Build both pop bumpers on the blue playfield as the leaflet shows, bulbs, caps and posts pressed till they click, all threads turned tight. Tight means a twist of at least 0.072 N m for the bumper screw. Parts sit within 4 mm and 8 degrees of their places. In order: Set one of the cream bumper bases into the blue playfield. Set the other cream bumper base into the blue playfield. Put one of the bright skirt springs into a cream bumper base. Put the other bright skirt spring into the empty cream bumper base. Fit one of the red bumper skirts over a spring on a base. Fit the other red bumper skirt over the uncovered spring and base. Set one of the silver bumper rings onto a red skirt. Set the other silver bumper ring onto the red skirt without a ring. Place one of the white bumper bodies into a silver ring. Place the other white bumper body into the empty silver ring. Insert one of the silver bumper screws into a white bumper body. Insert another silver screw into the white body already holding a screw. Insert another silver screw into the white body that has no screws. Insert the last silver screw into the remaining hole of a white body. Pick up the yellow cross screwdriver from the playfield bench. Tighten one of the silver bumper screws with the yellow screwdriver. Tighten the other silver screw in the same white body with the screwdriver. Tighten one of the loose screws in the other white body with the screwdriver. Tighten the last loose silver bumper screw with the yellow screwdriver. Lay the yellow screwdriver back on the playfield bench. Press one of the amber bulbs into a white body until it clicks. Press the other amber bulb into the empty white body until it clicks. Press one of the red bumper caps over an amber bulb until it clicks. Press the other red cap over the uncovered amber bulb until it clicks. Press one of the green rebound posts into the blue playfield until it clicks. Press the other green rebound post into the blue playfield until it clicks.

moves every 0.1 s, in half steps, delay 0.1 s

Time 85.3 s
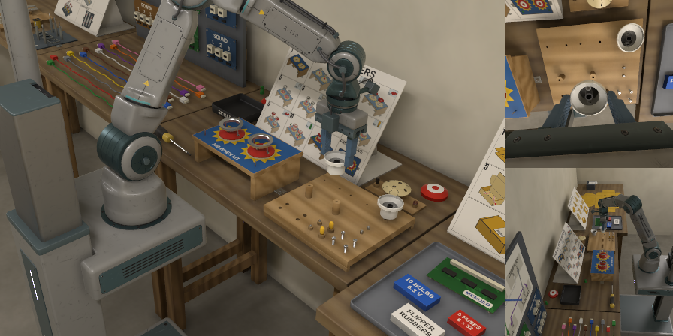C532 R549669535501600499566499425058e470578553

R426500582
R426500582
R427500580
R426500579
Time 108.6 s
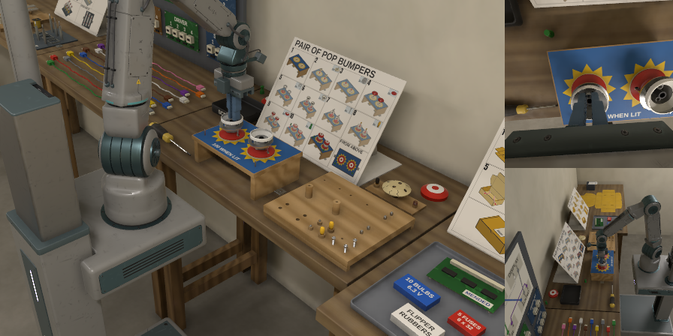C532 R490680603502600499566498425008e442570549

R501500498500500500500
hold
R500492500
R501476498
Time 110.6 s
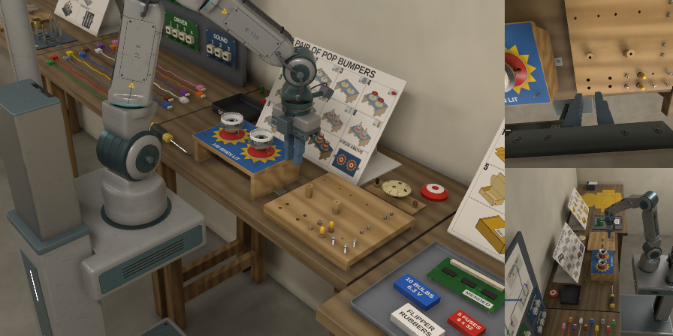C532 R528675538501600499566499425019e453570541

R557502407
R557508407
R554524415e580532507
R548544425e582538501
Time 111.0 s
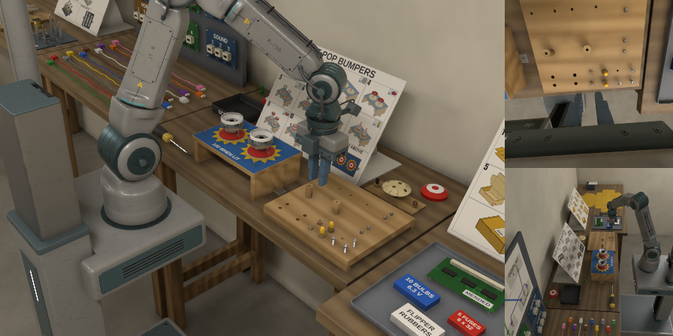C532 R541676517500600499566499425019e468575544

R535562443e576538496
R522576461e566538493
R512574479e551532496
R506558492
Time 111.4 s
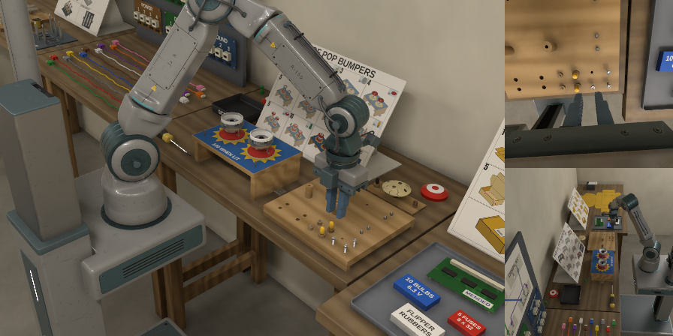C532 R549689504500600499566499425019e485583543

R501536498
hold
R499502502
hold
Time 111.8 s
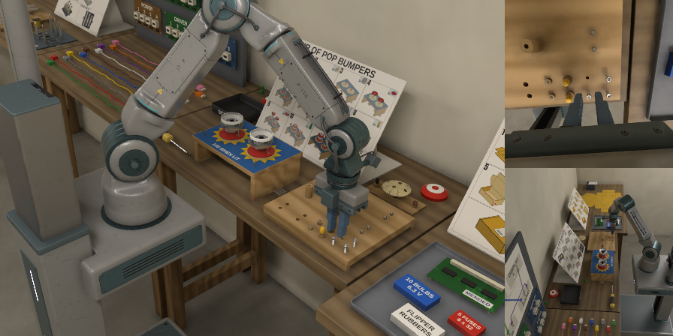C532 R549698503500600499566499425019e490586543

R500500500
R500504500
R500512500
R500518500
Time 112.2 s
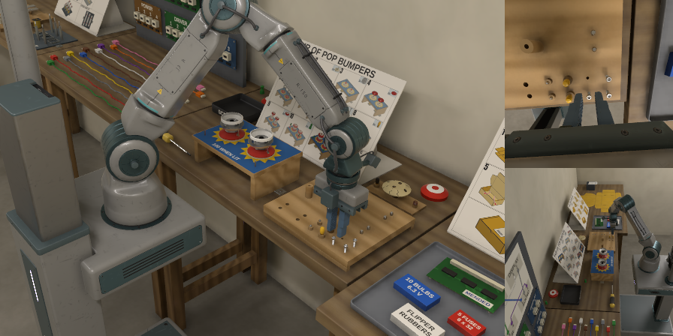C532 R549698503500600499566499425019e490586543

R501520498
R500514500
R500506500
hold
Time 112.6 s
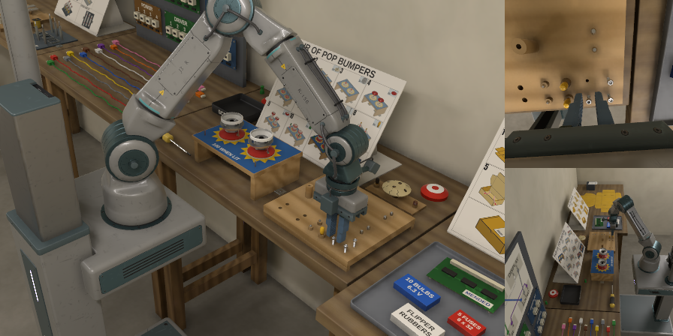C532 R549702503500600499566499425019e492588542

hold
R500500500500500500481
hold
hold
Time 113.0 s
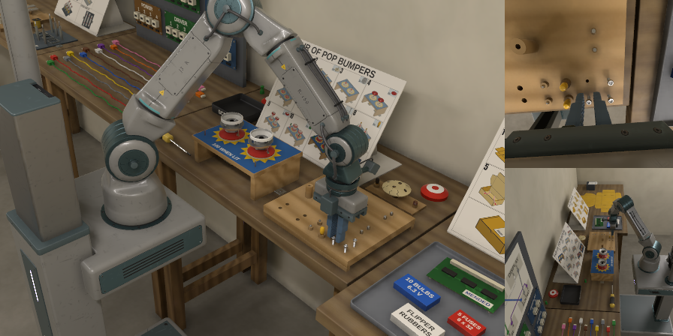C532 R549702503500600499566499425008e492588542

hold
R500490500
R500474500
R499448502
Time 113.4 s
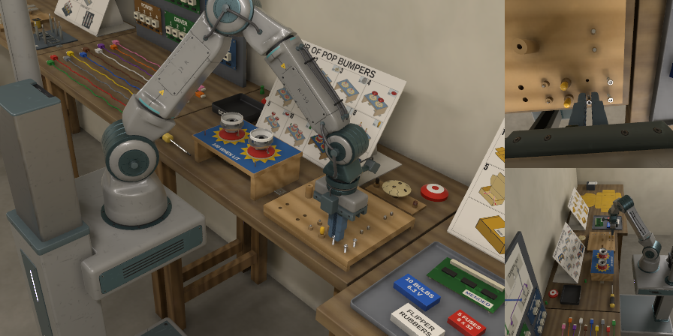C532 R549701503500600499566499425008e492588542

R497422503
R492402509
R486398520e435462506
R476404535e430462506
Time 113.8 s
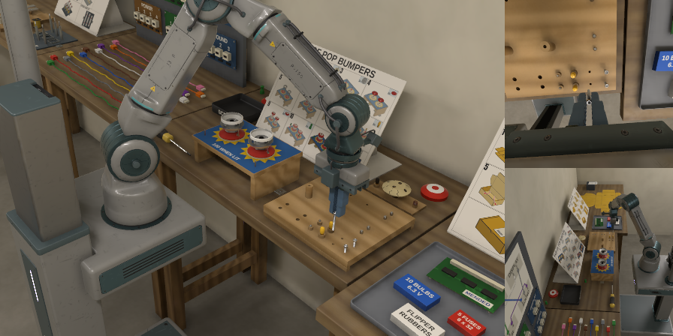C532 R548683504501600499566498425008e482581542

R465416554502500501500e419462500
R455436569
R446456580
R442474587
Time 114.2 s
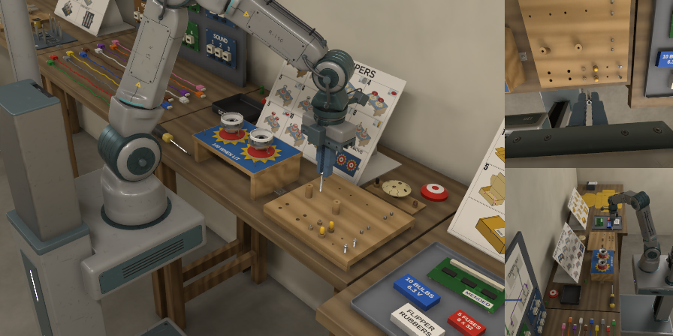C532 R540666517501600499566499425008e465573542

R442488590
R441498592
R441500592
R441500592
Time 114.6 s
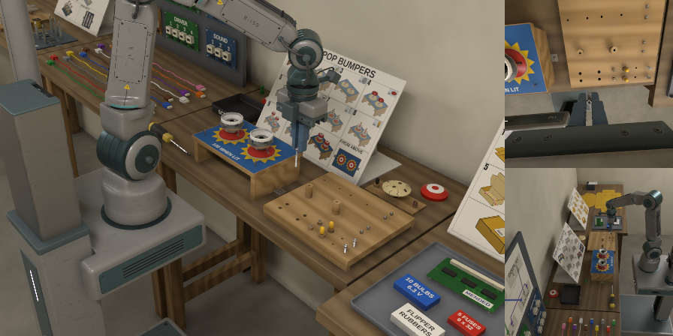C532 R527664537501600499566499425008e448568535

R441500592
R441500592
R441500592
R441500592
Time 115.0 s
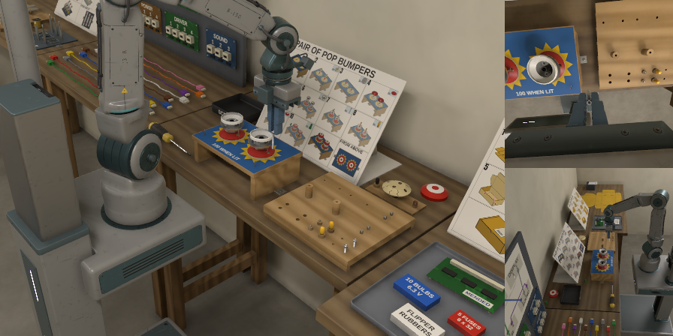C532 R515664557501600500566499425008e440567528

R443500593
R443500593
R441500592
R441500592
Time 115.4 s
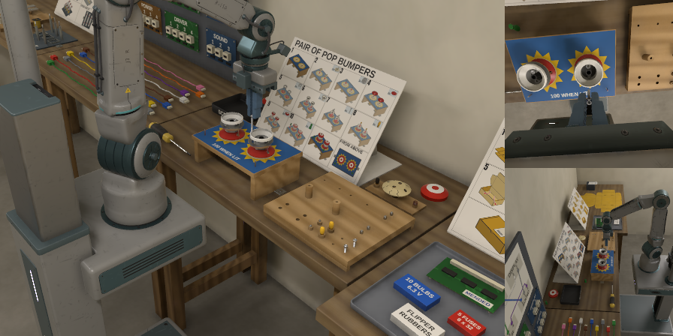C532 R503664575501600500566499425008e438567528

R443500593
R448500584
R457504566
R472512542
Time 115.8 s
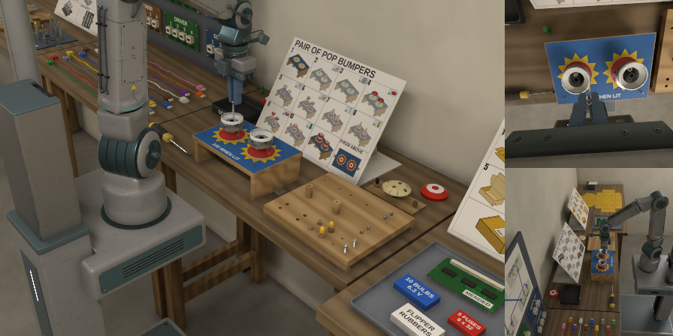C532 R489664597501600500566500425008e439567533

R489526519
R498526506
R500512500
hold
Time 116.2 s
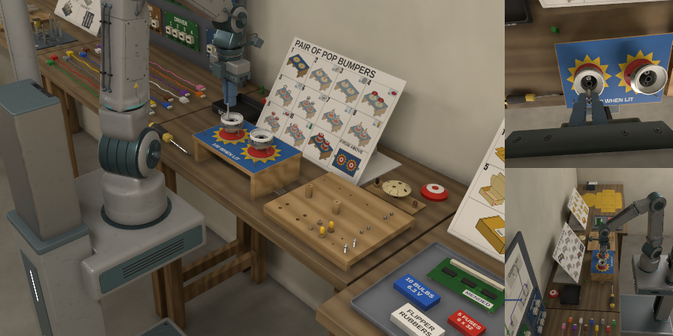C532 R487668601500600501566500425008e440568538

hold
hold
R500504500498500499500
R500508500
R500510500498500499500
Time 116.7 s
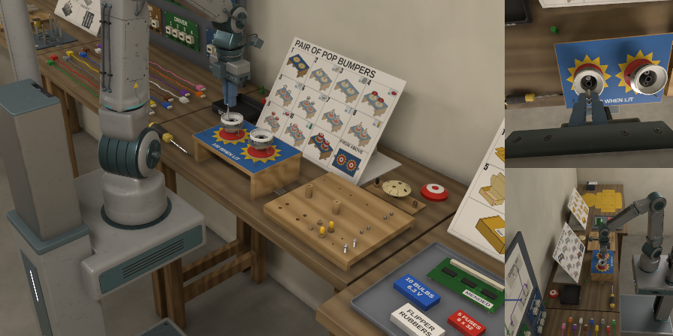C532 R487669601501600500566500425008e440568538

R501510498498500499500
R500512500498500499500
R500512500
R500512500
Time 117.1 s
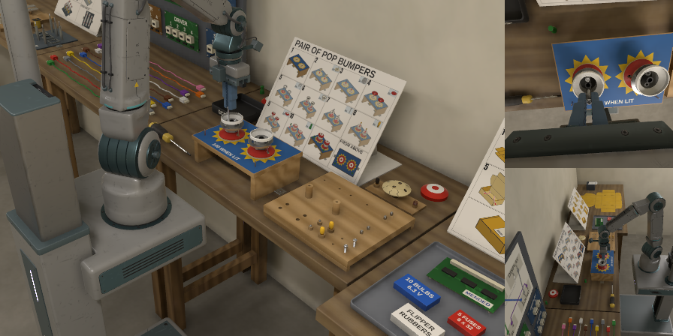C532 R487671601502600499566498425008e440568540

R501510498
R500510500
R500512500
R500512500
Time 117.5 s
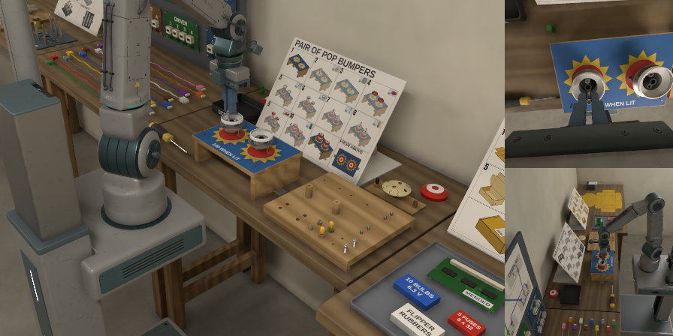C532 R487673601502600499566498425008e441568541

R500510500
R500510500
R500512500
R500512500
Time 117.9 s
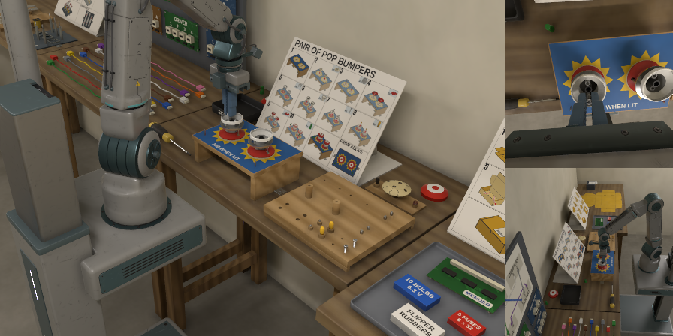C532 R487676601502600499566498425008e441568543

R500510500
R500510500
R500512500
R500510500
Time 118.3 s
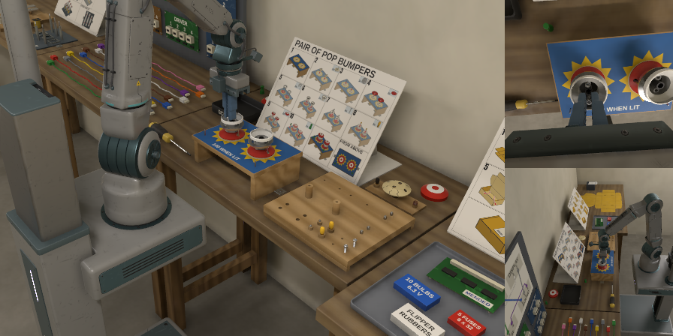C532 R487678601502600499566498425008e442569544

R501506498
hold
hold
R500498500500500500510
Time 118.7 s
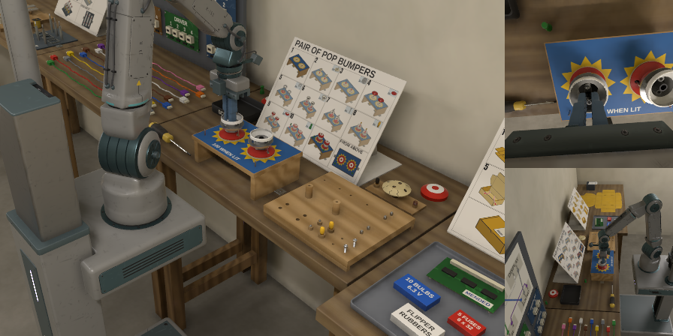C532 R487680601502600499566498425008e442569545

R500498500500500500505
hold
hold
hold
R500490500
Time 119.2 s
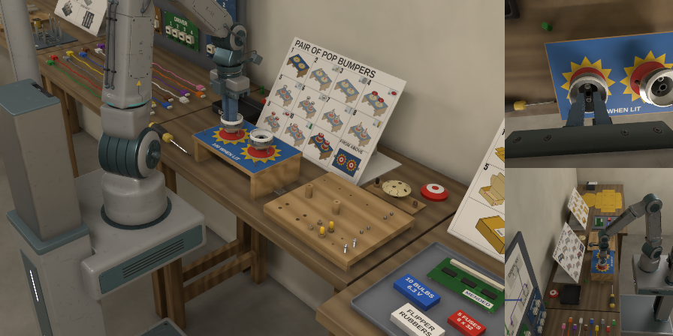C532 R487680601502600499566498425013e442569545

R503476497
R511474483
R525486464
R542496441
